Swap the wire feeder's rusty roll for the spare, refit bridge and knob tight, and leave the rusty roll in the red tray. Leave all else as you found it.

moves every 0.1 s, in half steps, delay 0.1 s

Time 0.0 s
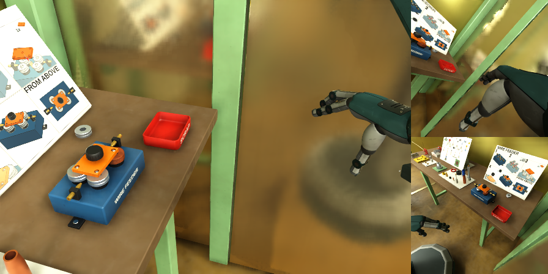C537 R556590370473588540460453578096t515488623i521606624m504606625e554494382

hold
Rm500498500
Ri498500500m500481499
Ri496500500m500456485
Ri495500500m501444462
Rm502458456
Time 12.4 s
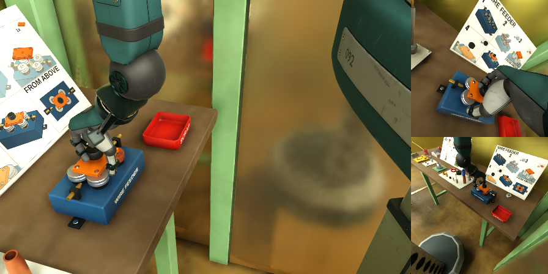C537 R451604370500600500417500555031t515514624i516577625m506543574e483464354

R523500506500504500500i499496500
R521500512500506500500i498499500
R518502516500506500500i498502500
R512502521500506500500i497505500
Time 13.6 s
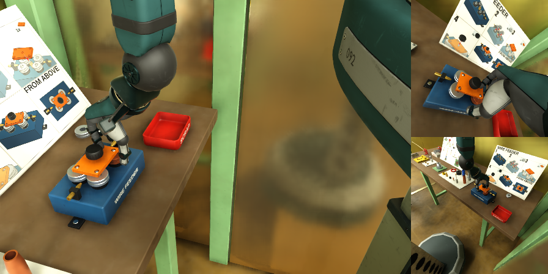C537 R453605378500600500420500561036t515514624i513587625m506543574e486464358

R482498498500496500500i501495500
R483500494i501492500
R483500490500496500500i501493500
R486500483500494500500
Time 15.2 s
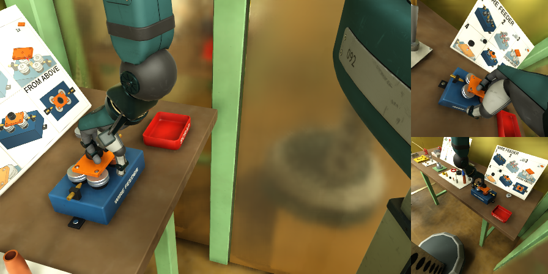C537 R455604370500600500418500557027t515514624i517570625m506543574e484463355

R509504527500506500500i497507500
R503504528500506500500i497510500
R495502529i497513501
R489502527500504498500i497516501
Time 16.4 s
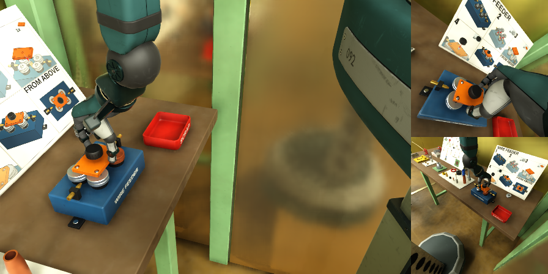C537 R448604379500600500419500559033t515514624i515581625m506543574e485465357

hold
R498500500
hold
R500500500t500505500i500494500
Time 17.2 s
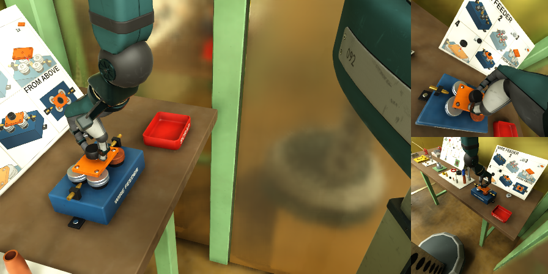C537 R446604379500600500419500558017t515523625i515568625m506543574e484465357

Rt501504499i501497499m500500498
R498500500t501508498i501494498m500500497
Rt501508498i501494498m500500497
Rt501511498i500492499m500500497
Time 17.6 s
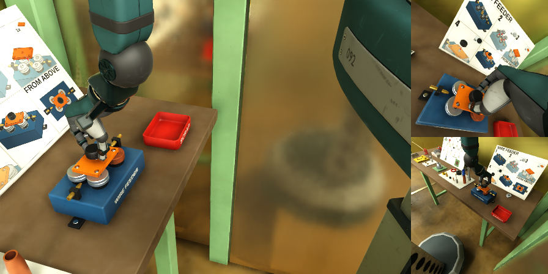C537 R446604379500600500419500558015t515524624i516565624m506544572e484465357

Ri501493499m500500497
R498498500m500500497
R500492500m500500497
R500486500m500500497
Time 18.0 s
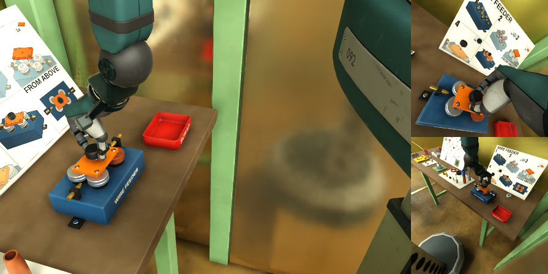C537 R446604379500600500419500558015t514524624i516565625m506544569e484465356

R500480500t502510498m500500497
R500478500
R500484500t502506499i500496499m500500497
Rt501503499i500498499m500501498
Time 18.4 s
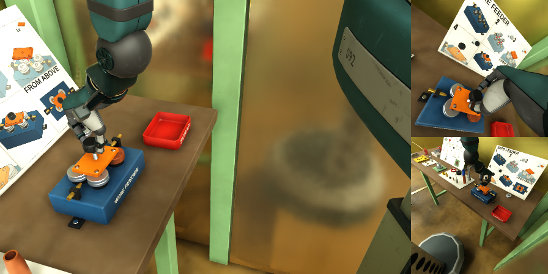C537 R446600379500600500419500558014t515525624i516565625m506544565e485461356

Rm500501500
Rm500500502
Ri500496500
hold
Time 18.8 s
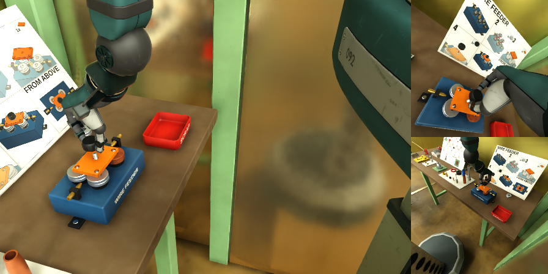C537 R446599379500600500419500558016t515525624i516566625m506544565e486460356

hold
hold
R500496514500502500500
R499496530500504500500t500505500i500495499m500500501
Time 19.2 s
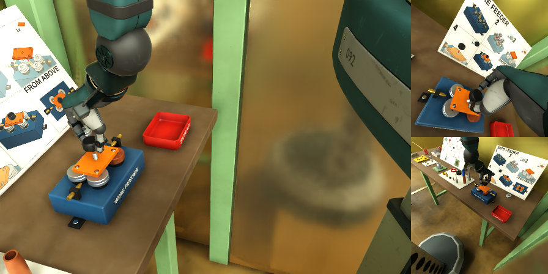C537 R446599380500600500419500559015t515525624i515566626m506544566e486460356

R498504555500510500500
R498514577500514502500
R500522593502514502500
R501528599502514502500t500506499i501494498
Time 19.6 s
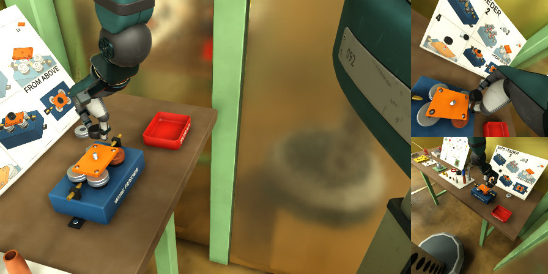C537 R445601393499600500424499565015t515525625i515566626m506544566e488463360

R501532599502514502500t500507499i501492498m500501499
R501534599502514502500m500501498
R501538599502514502500t501509498i502491498
R501542597502512502500t501510497i502490497m500500498
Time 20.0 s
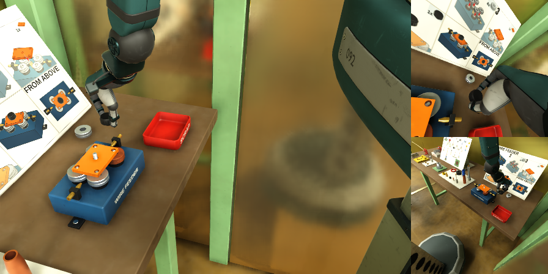C537 R445608414499600501431498572015t514525625i515565625m507545565e492474369

R500546593502512502500t501511497
R500548589502510502500
R500548572502508502500
R502544554502506502500
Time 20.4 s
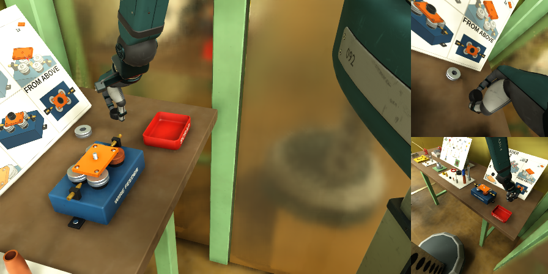C537 R444620435498600502438497578014t514525624i516565625m507544563e497494376

R501536530
R501528512t501508498i501493498
R502516502t500503500i500497500
R502506500t500499500i500501500
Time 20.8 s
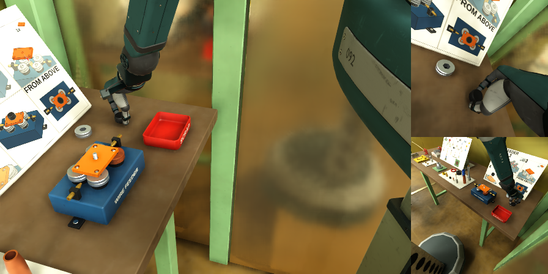C537 R444625439498600503439497579015t514525624i516566625m507544563e499503376

Rt500497500i500503500
Rt500495500i500505500
Rt501490500i500511500m500499505
Rt501489500i500509500m500499507
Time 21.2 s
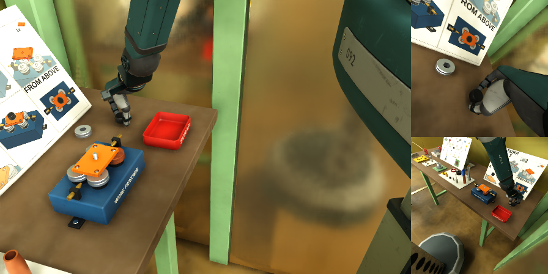C537 R445626439498600503439496579021t514521624i516572625m507544564e499503376

Rt501490500m500499507
Rt501493500m500500506
hold
Ri499500500m500500503
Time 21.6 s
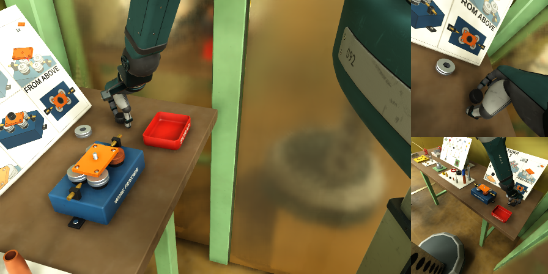C537 R445626439498600503439496579032t515513624i516577625m507543572e499503376

Rt500499500
hold
Rt500501500
Rt500502501
hold
Rt500503501
R500500500
R498488500500500500500t500503500
R498474500t500503500
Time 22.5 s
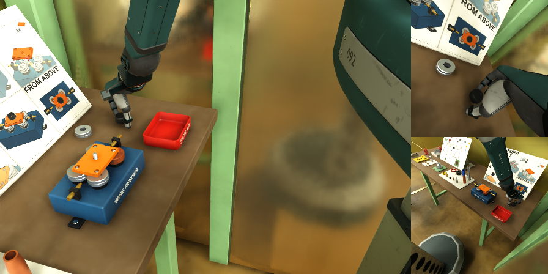C537 R445625439498600502439497579032t515514625i515577625m507543574e499503376

R499460492502498500500
R502454478502494498500t500495499i501506500
R501452452504488496500t500492499i501508500
R500456426505480493500i500507500
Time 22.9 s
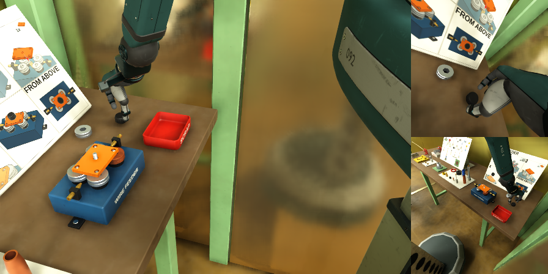C537 R445618436498600503437496577030t515515625i515578625m507543574e497494376

R500458409507476491500
R499458403507474491500t500498500
R499462400507472491500i500501500
R499468398507472491500
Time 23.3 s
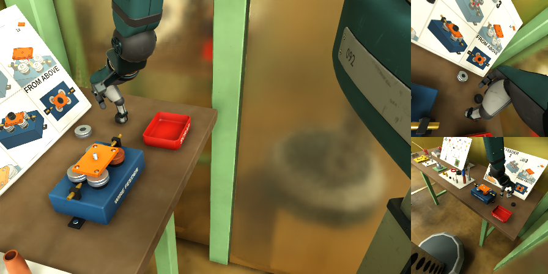C537 R445608419502600509425496566041t515508624i515585625m507543574e493477371

R500476395507470491500
R500484393507468491500
R498490394507468491500
R499494400507470491500
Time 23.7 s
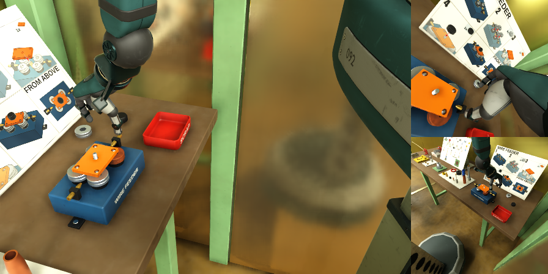C537 R445603397506599516412497547042t515507624i515586625m507543574e488466362

R499502422505476493500
R500512444504482496500
R498524468502490498500
R499530488
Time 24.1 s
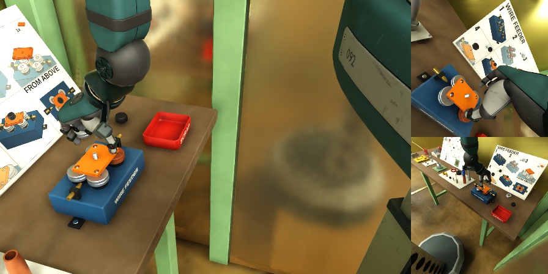C537 R446603381507597522405500530042t515507624i515586625m507543574e484464355

R498528496
R498522498
R500512498
R500504500
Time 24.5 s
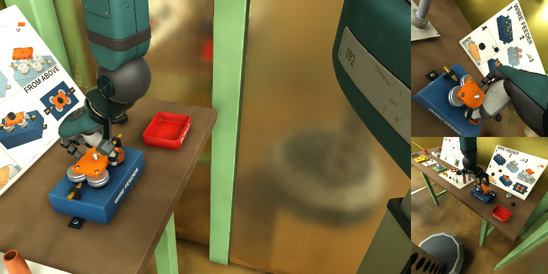C537 R445609379507597522404500528042t515507624i515586625m507543574e482470355

hold
Rt500506500i500494500
hold
hold
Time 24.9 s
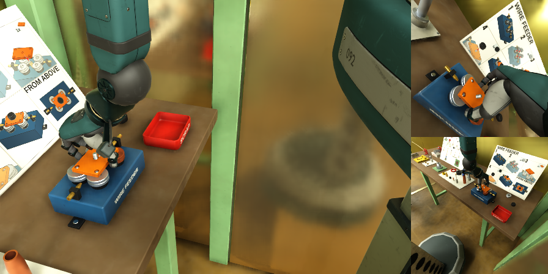C537 R445609379507597522404500529036t515511624i515582625m507543574e482470355

Rt500499500i500495500
Rt500501500i500498500
Rt500507500i500493500m500500499
Rt501514499i501488498m500500497
Rt501519498i502483497
